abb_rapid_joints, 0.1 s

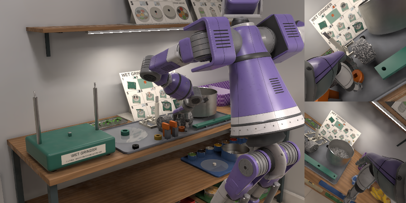R joints 78 107 -66 121 88 -43 11, 380 -421 291, 0 0 -100, 99 14 0, 96, tips 15 -12 123, 21 106 124, 4 106 125, -13 107 122. L joints 90 13 -120 96 26 -72 116, 443 -12 21, 0 0 -100, -100 -9 0, 40, tips 15 -16 125, 24 -72 126, 6 -71 126, -10 -40 66. Torso joints 479. Base. Camera -909 1011 610, 82 -51 -26, -53 -85 0
T_ROB_R: MoveAbsJ [78.0,107.1,-65.8,121.1,87.8,-43.3,10.6], vmax, fine, tool0;
T_ROB_R: g_MoveTo 96.0;
T_ROB_R: Set_thumb [15.0,-12.1,123.1];
T_ROB_R: Set_index [21.1,105.7,124.2];
T_ROB_R: Set_middle [3.9,106.3,125.3];
T_ROB_R: Set_ring [-12.6,106.7,121.6];
T_ROB_L: MoveAbsJ [90.0,13.2,-119.6,96.1,25.5,-72.5,116.3], vmax, fine, tool0;
T_ROB_L: g_MoveTo 40.1;
T_ROB_L: Set_thumb [15.2,-16.1,124.7];
T_ROB_L: Set_index [23.9,-71.6,125.7];
T_ROB_L: Set_middle [6.4,-70.8,125.8];
T_ROB_L: Set_ring [-10.1,-40.4,66.0];
Set_torso [479.3];
Set_base [0.0,0.0,0.0];

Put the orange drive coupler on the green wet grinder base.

T_ROB_R: Set_thumb [14.9,-12.0,123.1];
T_ROB_L: g_MoveTo 23.4;
T_ROB_L: Set_thumb [16.2,-29.0,122.6];
T_ROB_L: Set_index [22.9,-67.6,124.7];
T_ROB_L: Set_middle [6.4,-68.3,124.7];
T_ROB_L: Set_ring [-10.1,-40.4,63.0];
